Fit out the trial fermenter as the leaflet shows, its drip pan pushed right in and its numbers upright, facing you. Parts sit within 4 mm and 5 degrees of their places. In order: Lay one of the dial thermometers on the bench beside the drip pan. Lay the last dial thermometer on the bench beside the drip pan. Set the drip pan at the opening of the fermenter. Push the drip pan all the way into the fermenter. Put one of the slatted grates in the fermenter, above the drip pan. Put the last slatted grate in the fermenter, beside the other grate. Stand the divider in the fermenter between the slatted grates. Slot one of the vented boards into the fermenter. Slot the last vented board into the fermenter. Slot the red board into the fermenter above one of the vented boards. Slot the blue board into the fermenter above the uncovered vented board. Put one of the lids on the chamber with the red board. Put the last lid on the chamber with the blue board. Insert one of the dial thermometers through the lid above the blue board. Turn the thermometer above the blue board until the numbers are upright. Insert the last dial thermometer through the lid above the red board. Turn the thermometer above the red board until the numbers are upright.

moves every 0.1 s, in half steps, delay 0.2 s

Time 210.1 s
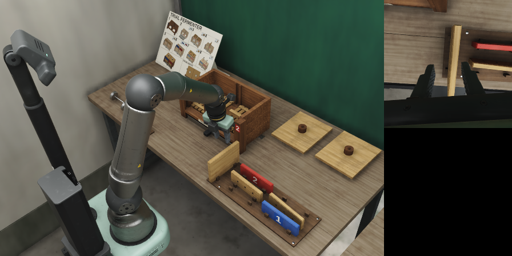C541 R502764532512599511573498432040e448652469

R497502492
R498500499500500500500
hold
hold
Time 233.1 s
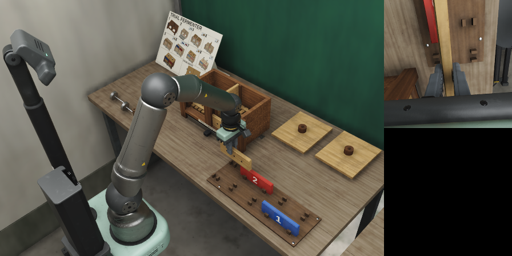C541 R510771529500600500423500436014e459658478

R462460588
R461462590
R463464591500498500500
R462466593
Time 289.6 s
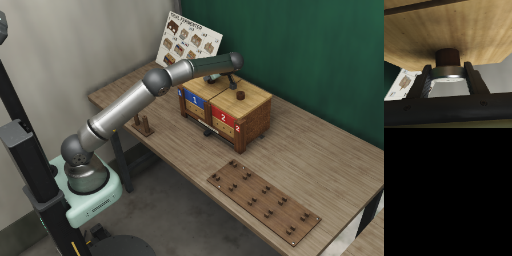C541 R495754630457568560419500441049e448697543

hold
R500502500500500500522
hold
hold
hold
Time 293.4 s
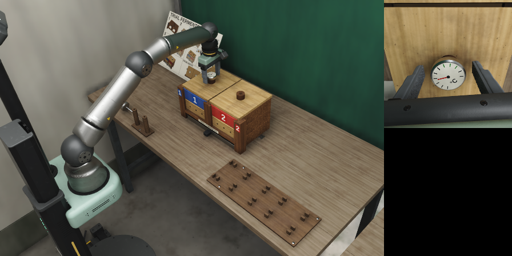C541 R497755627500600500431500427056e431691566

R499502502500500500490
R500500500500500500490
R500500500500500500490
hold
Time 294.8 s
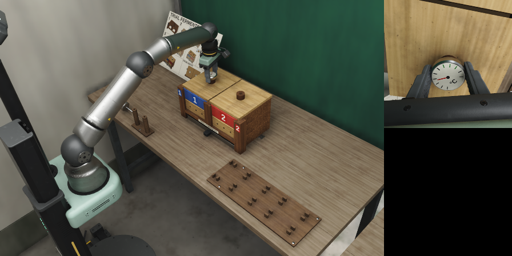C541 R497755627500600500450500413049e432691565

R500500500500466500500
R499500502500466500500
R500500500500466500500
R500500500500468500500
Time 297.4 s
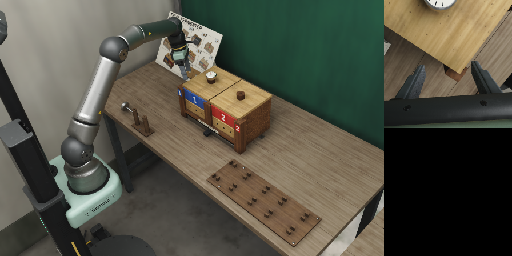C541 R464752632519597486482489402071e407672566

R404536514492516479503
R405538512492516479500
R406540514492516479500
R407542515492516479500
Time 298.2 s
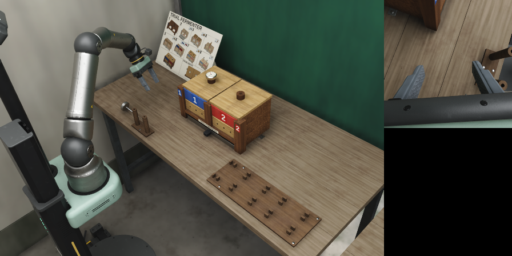C541 R423769638542585468455489411074e381677581

R410548514495514478500
R410548514497512477500
R413546513497512477500
R428538509497510481500
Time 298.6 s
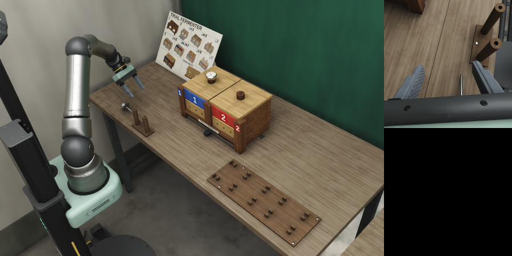C541 R403780641552575459444494417074e367687590

R448530507497506488500
R474514504499502493500
hold
R500500500
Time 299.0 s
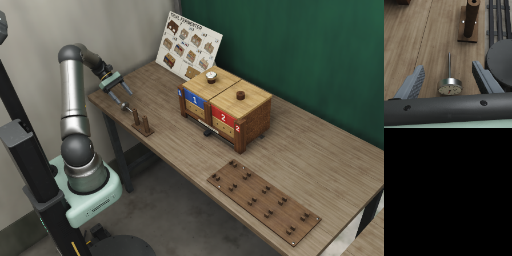C541 R389787643559567455439500421074e358697595

R500500500
R500504500
R503524503499506502500
R505548504499510502500e515538520
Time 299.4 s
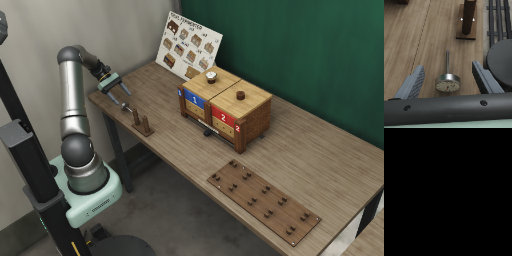C541 R388788643559567455439500421074e358697595

R503558503
R502552501
R500540500
R500528500
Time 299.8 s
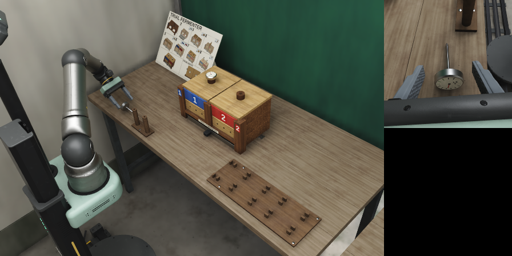C541 R389797644557567452436500424074e360705600

hold
R500504500
R500500500500500500460
R500500500500500500460
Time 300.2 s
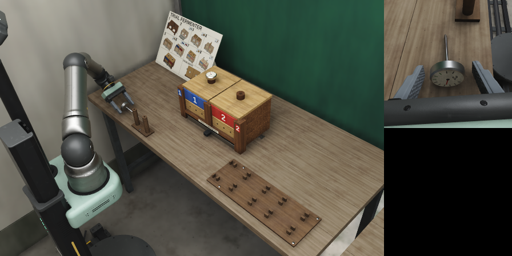C541 R389802644557567452436500423074e360707601

R500500500500500500460
R500500500500500500460
R500500500500500500490
R500500500500500500490
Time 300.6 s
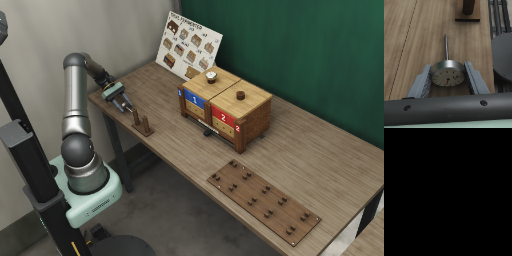C541 R389803644557567452436500423049e360707601

R500500500500500500490
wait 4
R502474501
R507448499503500499500
R532434488513506499500
R558432478522510499500
R573432474526512501500
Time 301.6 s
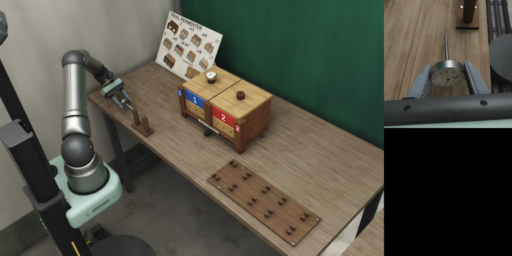C541 R392793643556569454435503424049e361699597

R576434473528512502500
R578434474528514502500
R579432472528514502500e542426436
R578432474528514502500
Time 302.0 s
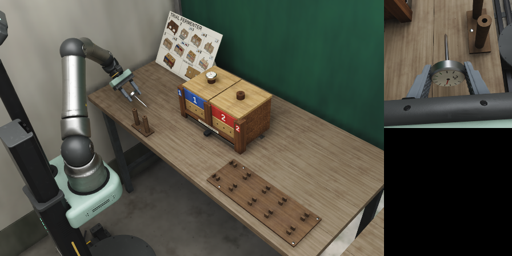C541 R406781638552577463429516432049e367684588

R579432472528516502500
R578434474527516503500
R580434475527516503500
R580434473529516504500
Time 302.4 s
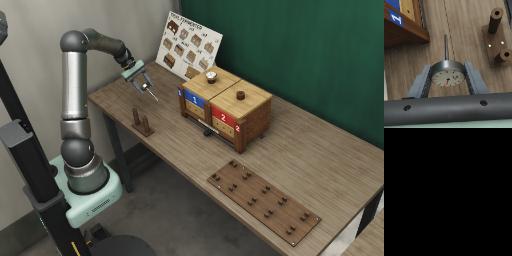C541 R426764631547585476420529447049e377667570

R580436473528516506500
R583440472526516505500
R584444470526516505500
R587448469527516508500
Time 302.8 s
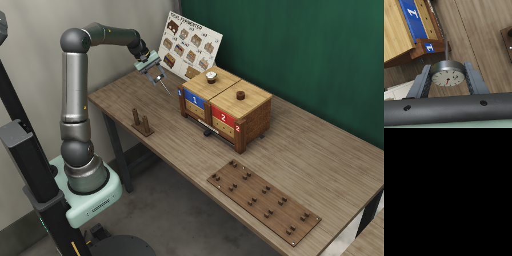C541 R444750625541591490413535465049e383659557

R591452469526518510500
R593456470526518510500
R591460469526518510500
R594464468526518510500
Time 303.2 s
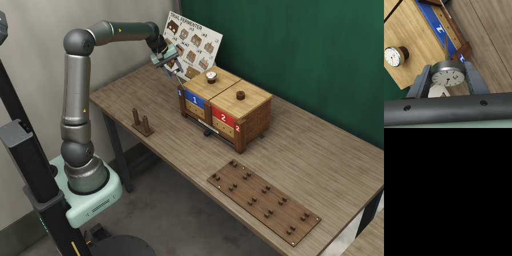C541 R464739618534594503407534484048e390656549

R596470467525518509500
R599474466524518511500
R599478466525516513500
R599482466525516513500
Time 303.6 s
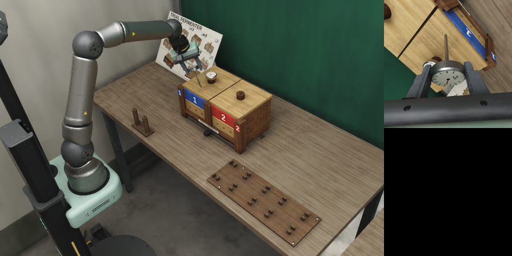C541 R482733612529595515404529501048e396657546

R598484463523518513500
R599484466522518514500
R601484467522516514500
R599486466522516514500
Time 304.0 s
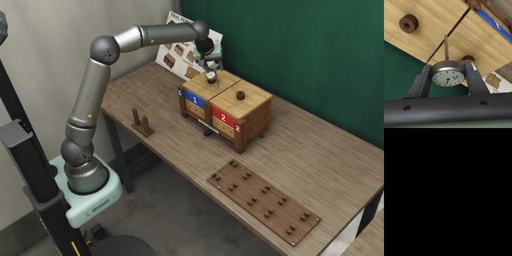C541 R507728603521593531403515520048e414664544

R593490465522516514500
R565514477515512511500
R534534489508506506500
R510526498
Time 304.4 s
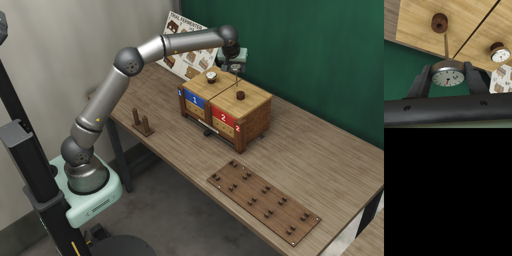C541 R525727596515590541405502531048e428673542

hold
R500502500
hold
hold
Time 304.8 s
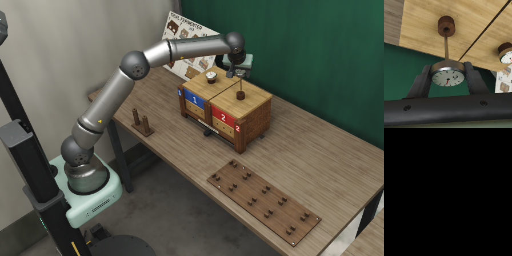C541 R527731596515589543405500532048e433676541

hold
R498510499
R498520499503500499500
R498526499
R500528500
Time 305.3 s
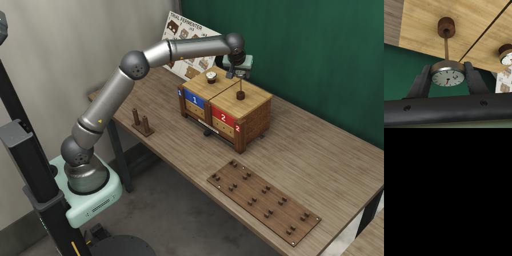C541 R527733596515589543405500532048e433676541

R500538500
R500550500
R500558500
R500558500
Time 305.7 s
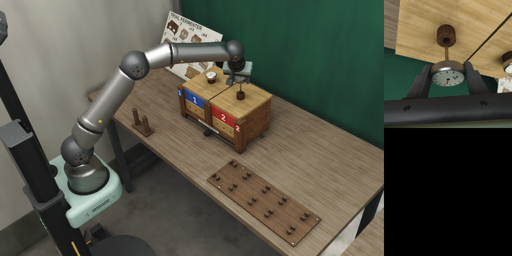C541 R527742596515588544405500532048e433677541

R500548500
R500536500
R500526500
R500518500
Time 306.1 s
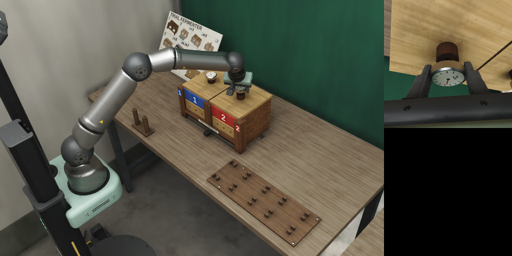C541 R527753596515588544405500532048e435679542

R498510499e505502494
hold
hold
R500500500
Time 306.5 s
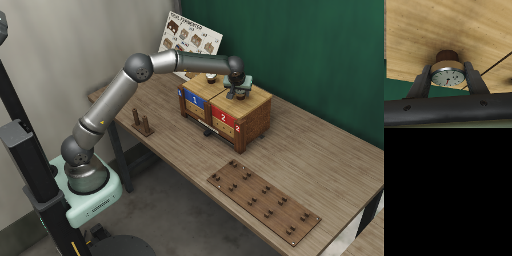C541 R527755596515588544405500532048e436679541

R500500500500500500522
hold
hold
hold
hold
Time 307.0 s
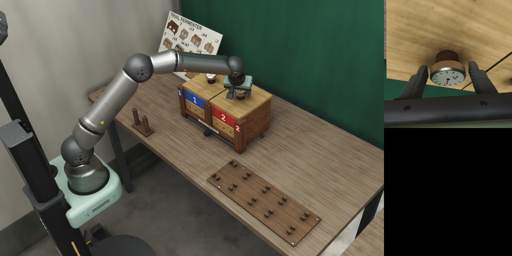C541 R527755596515588544405500532070e436679541

hold
R501474498497502501500
R501452498492504503505
R499458497484508506500
R499482497479512508500
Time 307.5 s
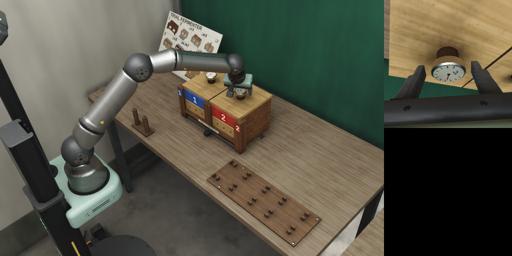C541 R527750595515590542406500534076e435678542

R499494497485508504500
hold
hold
hold
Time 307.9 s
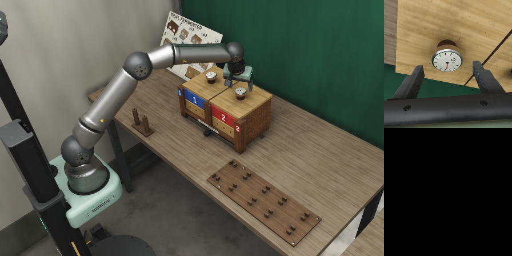C541 R527747595514594531408500539075e434680546

hold
hold
R499520502501500503500
R499538502
R500538500
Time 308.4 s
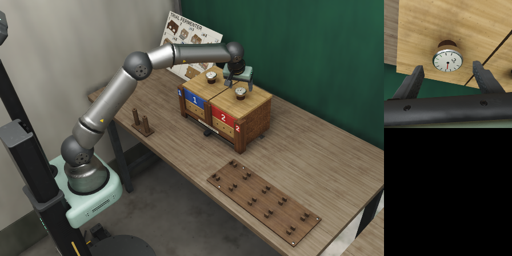C541 R527749595513594532408500539075e435681546

R498526499
R500512500
hold
hold
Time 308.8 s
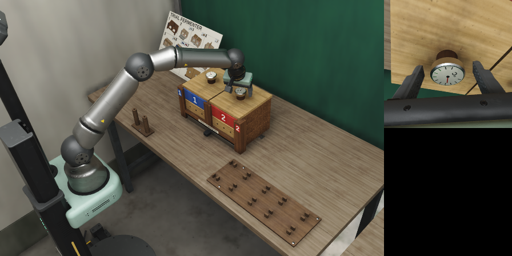C541 R527755595513594532408499539075e435682546

R500500500500500500460
R500500500500500500460
R500500500500500500460
R500500500500500500490
R500500500500500500490
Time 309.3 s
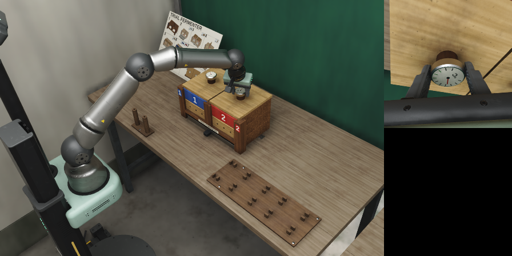C541 R527755595513594532408499539049e436682547

R500500500500500500490
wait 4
R500500500500486500500
R500500500500472500500
R500500500500466500500
R497500501500466500500
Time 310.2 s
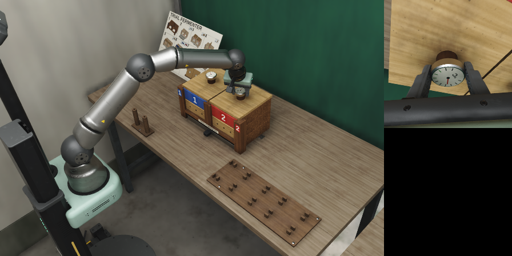C541 R527755595509594533404499529049e437683546

R497500501500466500500
R500500500500466500500
R500500500500466500500
R498500499500466500500
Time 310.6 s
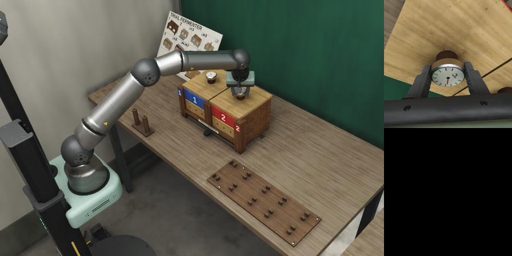C541 R526755595501594534400500503049e442688544

R498500499500466500500
R500500500500466500500
R499500502502466501500
R497500501502470501500
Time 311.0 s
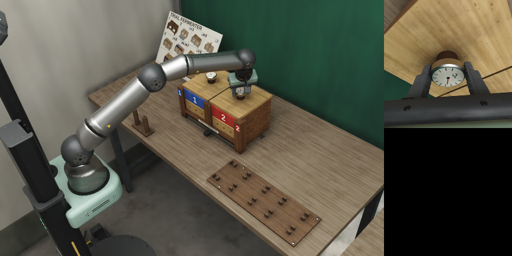C541 R526755595493594533402500480049e445692543

R499500497500482500500
hold
hold
R499500502500500500522
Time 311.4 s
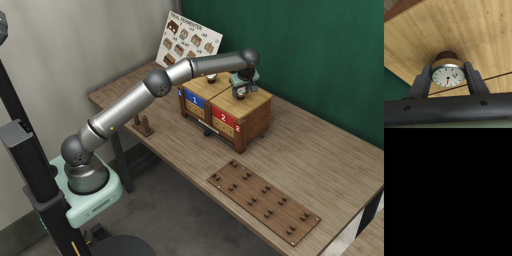C541 R526755595487594532407500463049e449698544

hold
hold
hold
hold
